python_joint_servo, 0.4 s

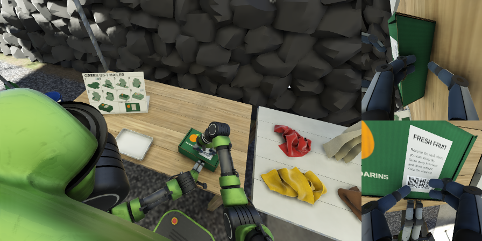R joints -37 23 79 27 -93 111, 495 117 895, 7 -19 -98, 33 -92 21, 33, tips 0 -30 134, 12 21 131, -12 20 131. L joints -30 -26 114 -10 -70 32, 419 117 845, 87 -1 -50, -50 1 -87, 24, tips 0 21 145, 12 -20 147, -12 -20 146. Torso joints 682. Base. Head 32 52. Camera 96 41 1680, 52 33 -79, 53 -85 0
right.servo_j([-0.643, 0.408, 1.373, 0.466, -1.617, 1.929])
right.gripper.move(0.033)
right.move_thumb(0.000, -0.030, 0.134)
right.move_index(0.012, 0.021, 0.131)
right.move_middle(-0.012, 0.020, 0.131)
left.servo_j([-0.524, -0.461, 1.986, -0.183, -1.221, 0.551])
left.gripper.move(0.024)
left.move_thumb(0.000, 0.021, 0.145)
left.move_index(0.012, -0.020, 0.147)
left.move_middle(-0.012, -0.020, 0.146)
torso.move(0.682)
base.move(0.000, 0.000, 0.000)
head.move(0.560, 0.909)

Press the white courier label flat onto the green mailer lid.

right.servo_j([-0.645, 0.412, 1.402, 0.465, -1.650, 1.947])
right.gripper.move(0.026)
right.move_thumb(0.000, -0.022, 0.130)
left.servo_j([-0.524, -0.461, 1.985, -0.183, -1.220, 0.552])
left.move_middle(-0.012, -0.020, 0.147)
head.move(0.557, 0.909)
